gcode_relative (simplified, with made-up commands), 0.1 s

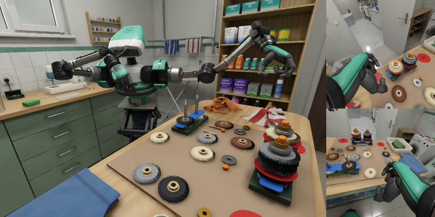R 405 132 234, -20 36 -91, 86 51 1, 23, tips 16 20 106, 17 73 108, 6 43 74, -10 40 66, -22 39 60. L 466 716 296, 35 -26 -90, -60 -80 0, 24, tips 17 -20 106, 17 -74 108, 6 -44 74, -10 -40 66, -21 -39 60. Base. Camera 1133 423 413, -92 -18 -35, -18 98 -3

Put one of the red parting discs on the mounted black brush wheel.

T1 G91 G1 X0.0 Y0.0 Z0.0 A0.0 B0.0 C0.0 S23.6
T2 G91 G1 X-4.1 Y16.7 Z-0.2 A-0.2 B0.0 C4.0 S24.3
